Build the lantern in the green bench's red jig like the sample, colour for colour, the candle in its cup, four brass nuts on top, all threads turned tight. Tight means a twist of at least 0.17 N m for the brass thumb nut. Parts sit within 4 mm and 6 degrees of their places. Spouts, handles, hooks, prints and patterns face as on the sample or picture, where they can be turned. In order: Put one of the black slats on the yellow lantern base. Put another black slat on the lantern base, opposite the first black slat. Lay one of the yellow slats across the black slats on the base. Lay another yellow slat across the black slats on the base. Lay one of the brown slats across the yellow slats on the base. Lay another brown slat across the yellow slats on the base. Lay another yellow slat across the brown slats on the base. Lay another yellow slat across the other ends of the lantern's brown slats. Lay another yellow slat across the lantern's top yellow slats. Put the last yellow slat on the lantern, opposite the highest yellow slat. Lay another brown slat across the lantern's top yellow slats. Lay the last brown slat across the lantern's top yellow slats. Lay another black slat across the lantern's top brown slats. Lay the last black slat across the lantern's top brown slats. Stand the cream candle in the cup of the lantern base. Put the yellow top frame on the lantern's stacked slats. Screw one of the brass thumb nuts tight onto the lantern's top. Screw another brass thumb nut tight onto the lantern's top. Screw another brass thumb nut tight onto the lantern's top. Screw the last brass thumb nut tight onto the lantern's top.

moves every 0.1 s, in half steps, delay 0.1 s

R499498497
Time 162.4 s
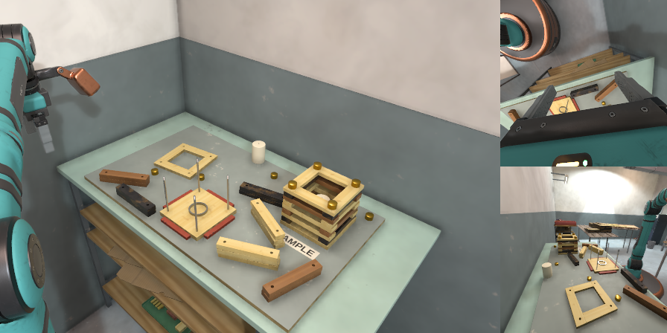C535 R376627450500600500431500572110

B504503500
B515510500
B526517500
R503500503 B529519500
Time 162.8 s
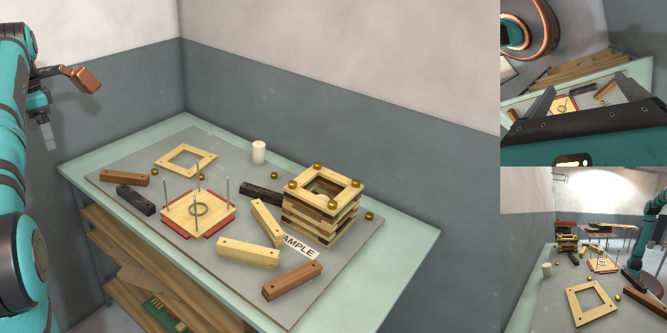C535 R377627454500600500431500572110

B522514500
hold
hold
hold
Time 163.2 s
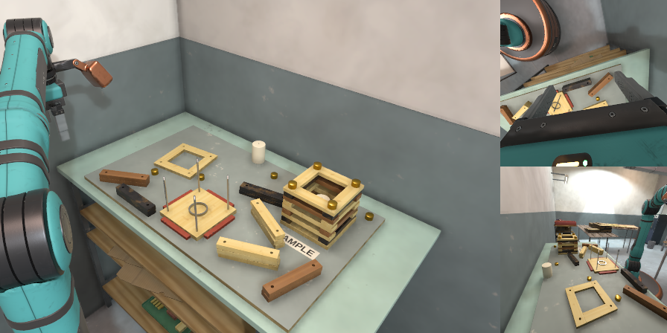C535 R379627463500600500431500572110

hold
hold
R501498498
hold
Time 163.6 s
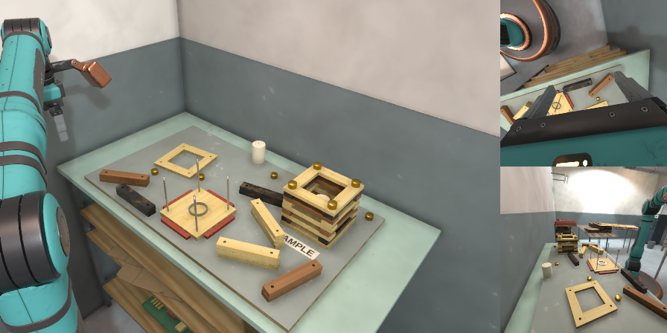C535 R379627463500600500431500572110

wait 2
R505502498500496500500
R509508499500488500460
R518518502500478500460
R526528505500468500460
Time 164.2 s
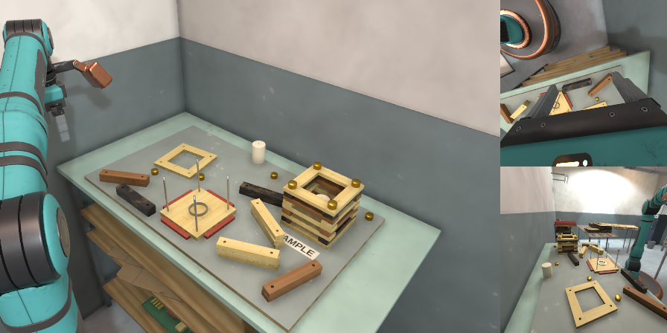C535 R381629463500600500426500568080

R534534506500462500462
R536536506502458501500
R538538507502458501500
R536538506502456501500
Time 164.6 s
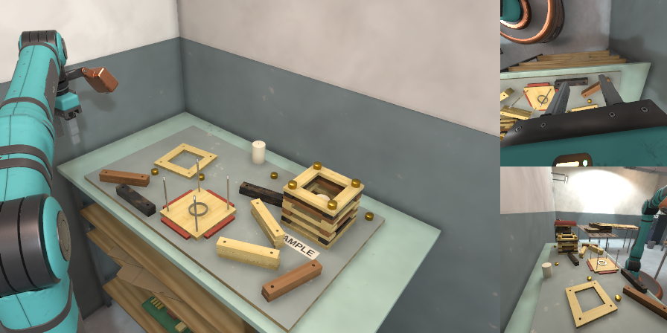C535 R386635464499600500413500550044

R536540506501456498500
R536538506501456498500
R538540507500458500500
R538538507500458500500
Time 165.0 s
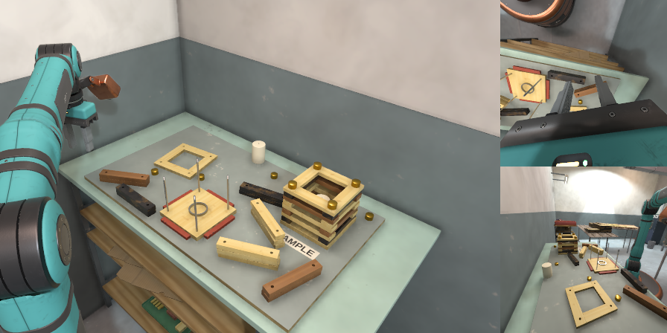C535 R394644466500600500402500520042

R538538507500458500500
R535538508502458501500
R537540509502458501500
R536538506502456501500
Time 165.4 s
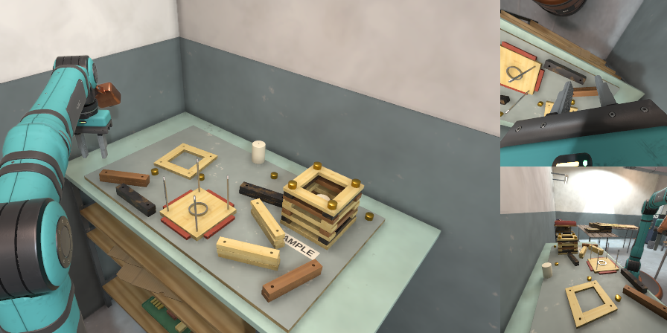C535 R400650468500600500400500497042

R538538507501456498500
R536538506501456498500
R536538506500458500500
R538538507500458500500
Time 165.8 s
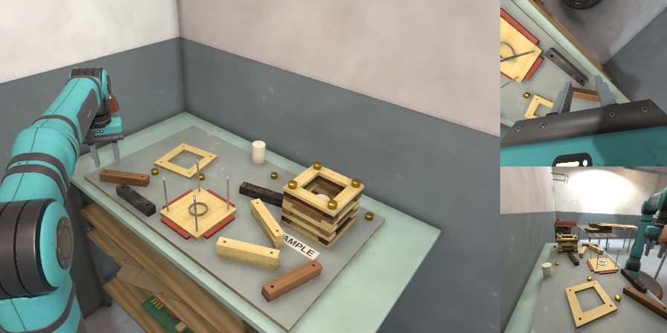C535 R407659470500600500406500466042

R538538507500458500500
R537542509502458501500
R535544508502458501500
R536544506500458500500
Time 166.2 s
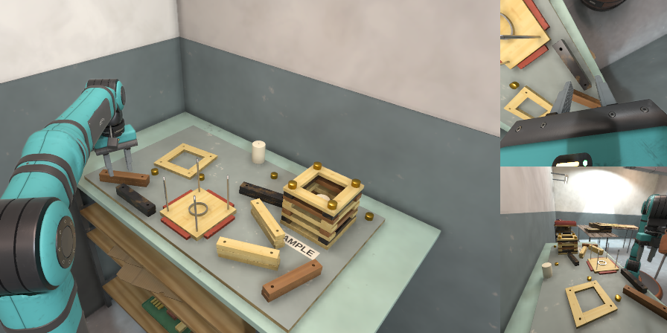C535 R414667472500600500419500442042

R532546505500462500500
R526544505500468500500
R518540502500478500500
R513534500501486498500
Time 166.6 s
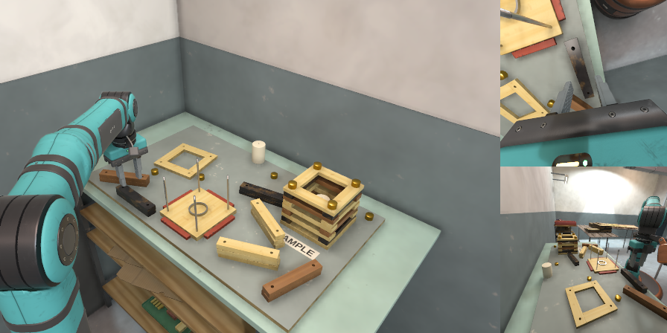C535 R419675473500600500432499427042

R507524498
R503516499
R501506498
hold
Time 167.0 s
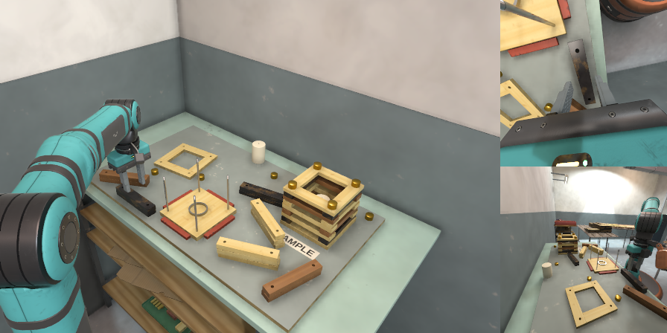C535 R420680474500600500435500424042

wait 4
R499496497
R499494496
hold
hold
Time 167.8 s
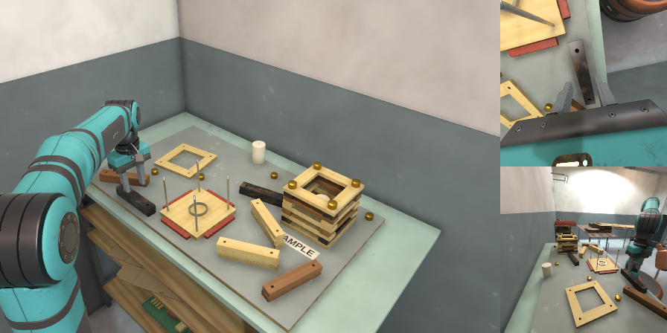C535 R420679473500600500435500424042

hold
R501514498
R501532498
R501550498
R500556500501500503500
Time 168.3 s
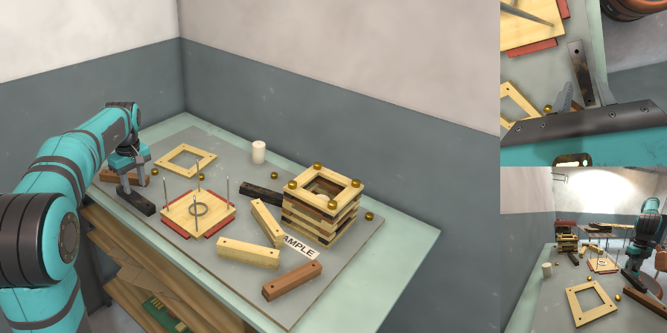C535 R420683473500600500435500424042

R501546498
R499532497
R499514497
hold
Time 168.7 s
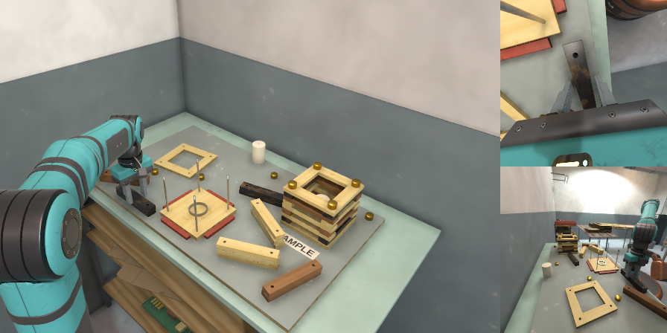C535 R420691474499600500435500424042

hold
R501498496500500500494
hold
R501496498500500500494
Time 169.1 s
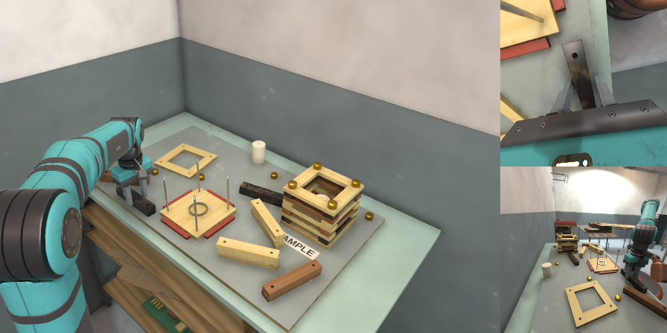C535 R420692474499600500435500424036

R499496497
R499496497501500498494
hold
hold
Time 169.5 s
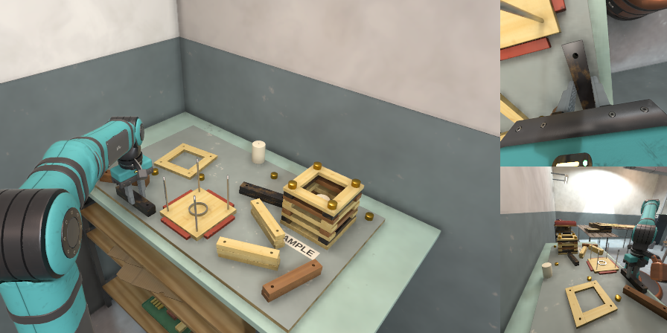C535 R420692474499600500435500424028

hold
R501482498500500500494
R501460498
R503422499500496500500
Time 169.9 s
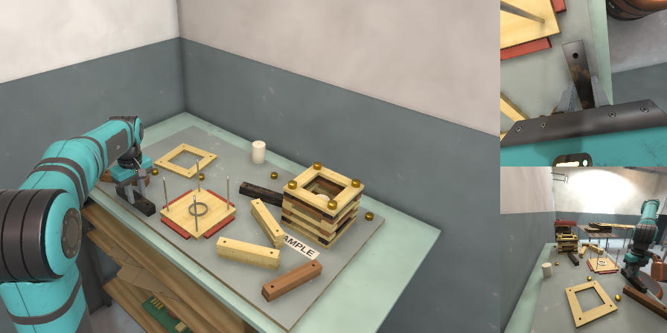C535 R420690474500600500435500424028

R505392498500494500500
R511374498500486500500
R518372498500478500500
R527388501500468500500
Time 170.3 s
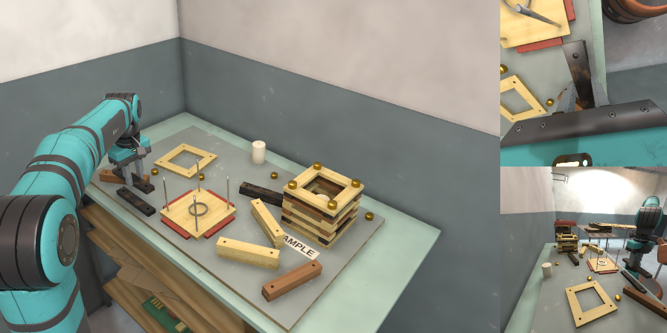C535 R422671474500600500440500420028

R534410501500460500500
R538438501500456500500
R536458500500454500500
R536474500500454500500
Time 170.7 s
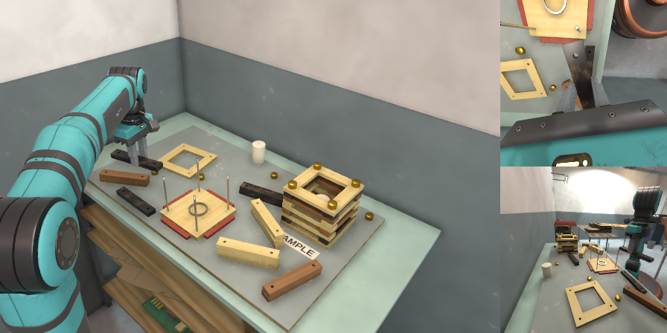C535 R428656474499600500465500406028

R538482501500454500500
R538486501500456500500
R538488501500456500500
R536488500500456500500
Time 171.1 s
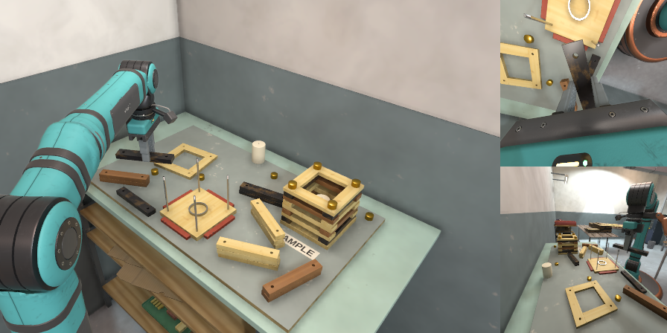C535 R435653475499600500493500400028

R538488501501454498500
R538486501501456498500
R538486501500456500500
R536486500498456499500
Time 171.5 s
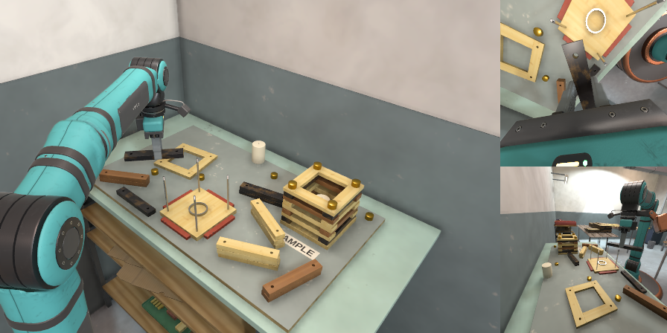C535 R441651475499600500519501402028

R538488501498454499500
R536488500501454498500
R538488501500456500500
R536492500500456500500
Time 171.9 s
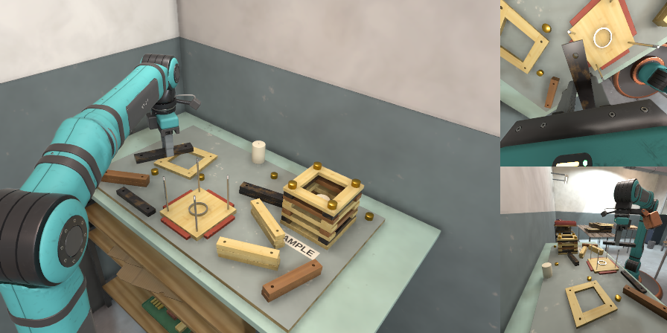C535 R448650476499600500547500411028

R536498500500456500500
R534510499501458498500
R530518500501464498500
R522528499500474500500
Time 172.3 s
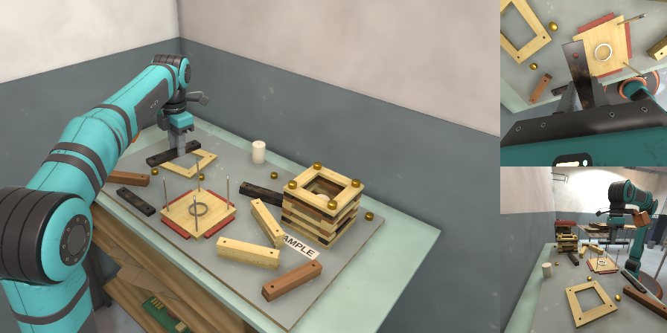C535 R455650476500600500569500428028

R515532499500484500500
R507526498500492500500
R501518496
hold
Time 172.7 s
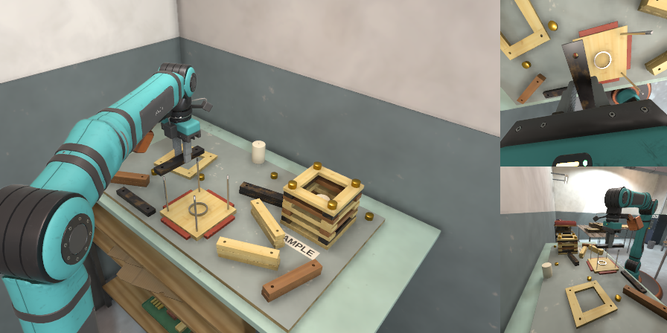C535 R457657477500600499576500435028

hold
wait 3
R501504498
R502510501
R502516501
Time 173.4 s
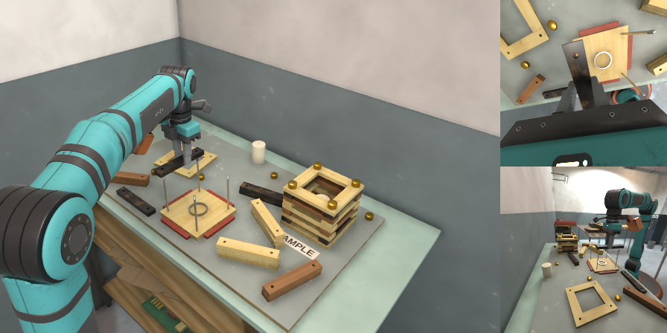C535 R457658477500600500576500435028

R501516498
R499514496
R499512496
hold
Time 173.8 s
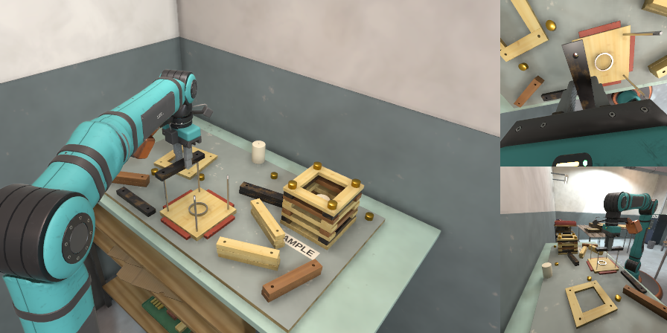C535 R457661477500600499576500435028

hold
hold
R499514497
R499534497
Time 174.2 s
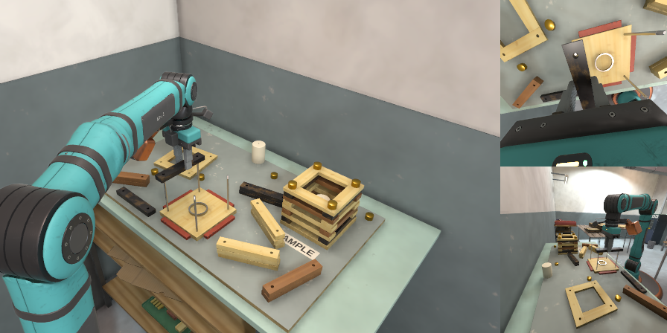C535 R457662477500600500576500435028

R501564498
R501586498
R501598498
R499598497
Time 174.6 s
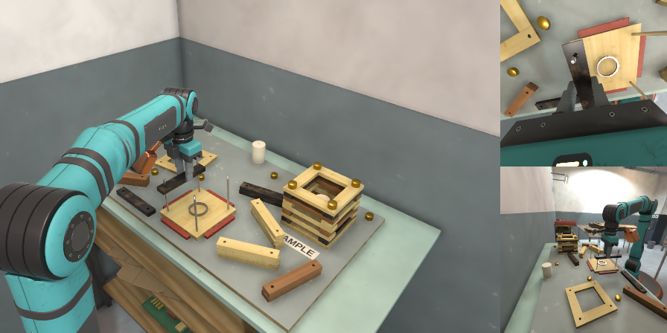C535 R457677477500600499576500435028

R499582496
R499562496
R499540496
R499522497
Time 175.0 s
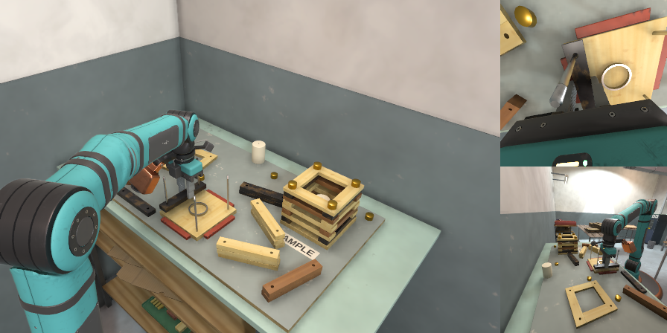C535 R457690477500600500576500435028

R501510498
R501500498
hold
hold
R499498497500500500513
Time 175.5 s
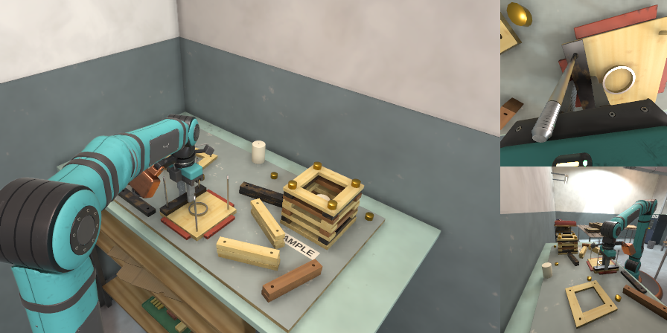C535 R457692477500600499576500435028

hold
hold
hold
R501488498
R501470498
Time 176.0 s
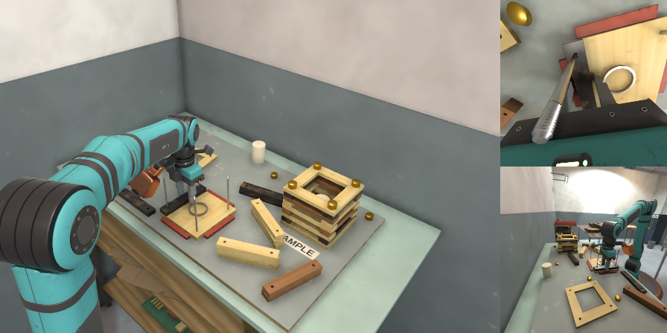C535 R457692477500600499576500435041

R494448498502506501500
R487428495500516500500
R477428494500528500500
R468442495500538500500
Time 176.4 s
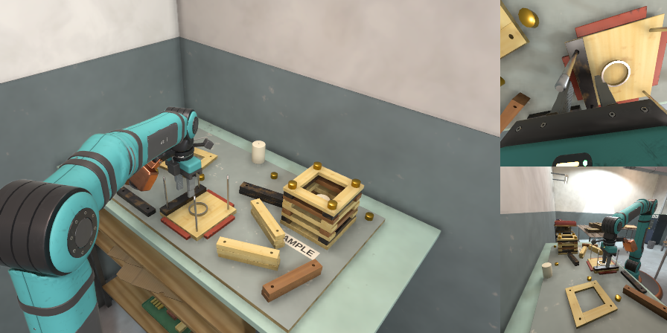C535 R456684477500600500573500432041

R463464496500544500500
R462478495500546500500
R462486493500546500500
R462490493500546500500
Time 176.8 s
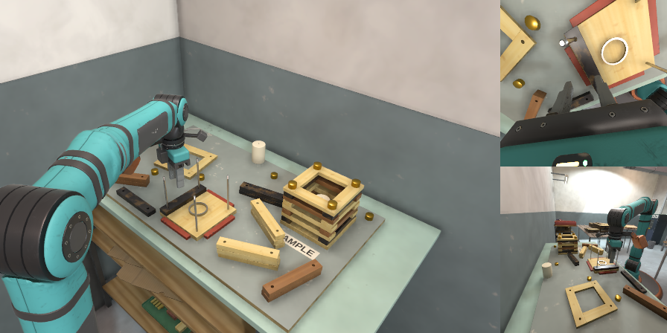C535 R450676476500600499553500415041

R462494493502546501500
R462494493502546501500
R464494494502544501500
R462494495500544500500
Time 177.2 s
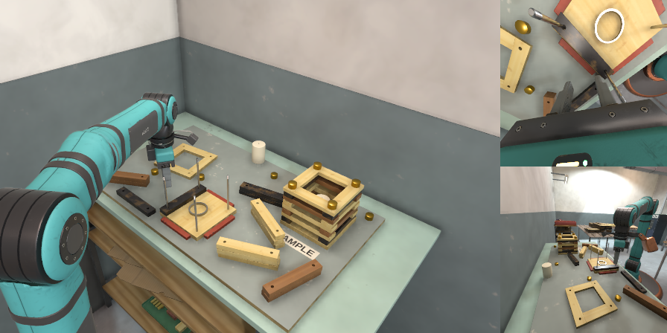C535 R443675476500600500526500403041

R462494495500544500500
R462494495500546500500
R462494493502546501500
R464494494502546501500
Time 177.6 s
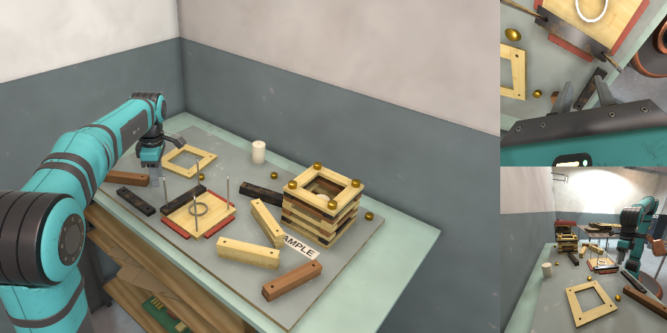C535 R436675475500600500497500400041

R462494493502546501500
R462494495500544500500
R462498495499544502500
R462502495499544502500
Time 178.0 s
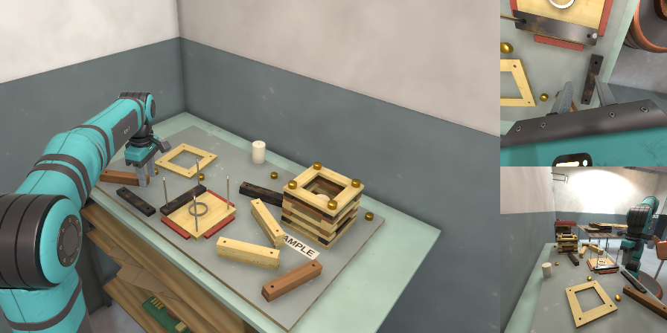C535 R429674474500600500468500405041

R464510494502544501500
R468520493502540501500
R475528493500532500500
R482536496500522500500
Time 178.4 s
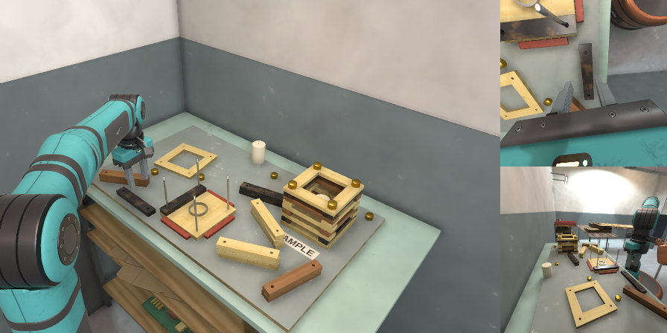C535 R423676474500600500443500418041

R490534499500512500500
R494524498
R499512497
hold
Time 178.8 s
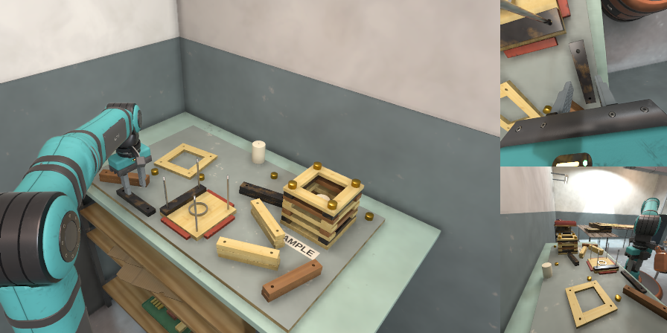C535 R420682474500600500435500424041

hold
hold
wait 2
R499514497
R498532499
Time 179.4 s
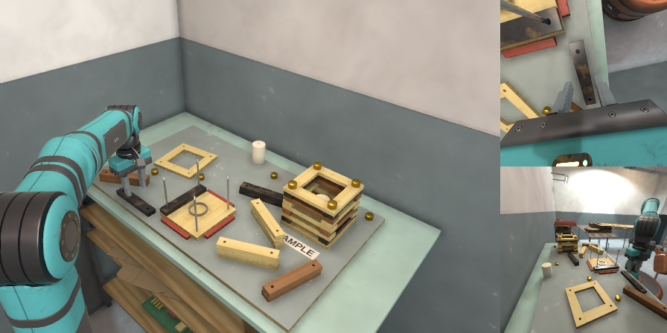C535 R420683474500600500435500424041

R496550501
R497556501
R499548497
R501532498
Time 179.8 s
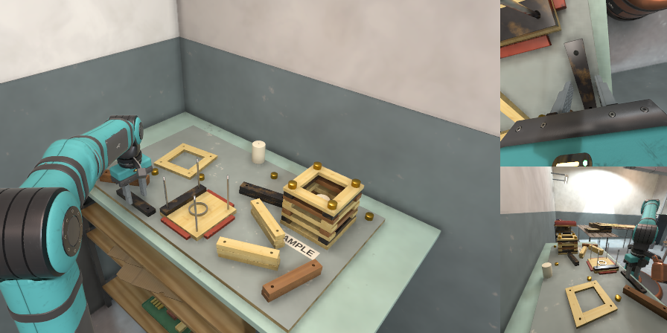C535 R420693474500600500435500424041

hold
hold
R499498497
R499498497500500500494
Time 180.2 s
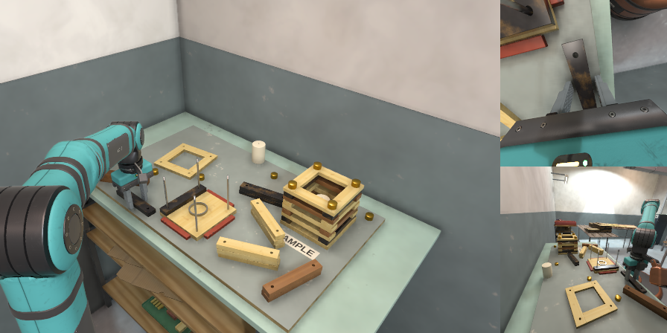C535 R420696474500600500435500424041

hold
R501496498500500500494
hold
R501496498502500501494
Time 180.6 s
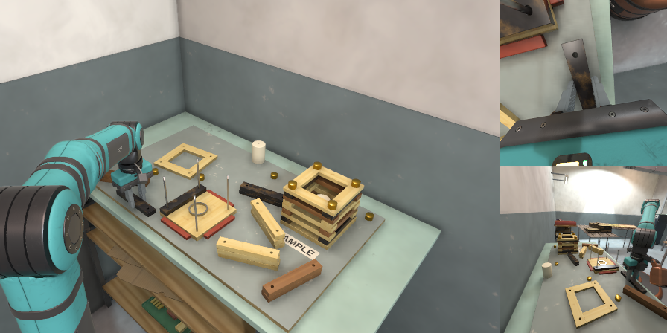C535 R420696474500600500435500424030

hold
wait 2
R499498497500500500494
hold
hold
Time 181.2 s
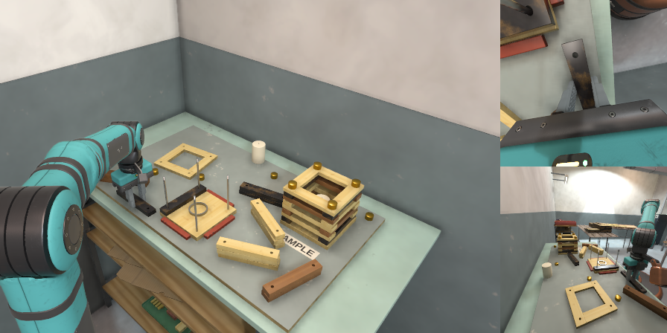C535 R420696474500600500435500424028

R501482498
R501464496
R503430497500502500500
R504402495500504500500
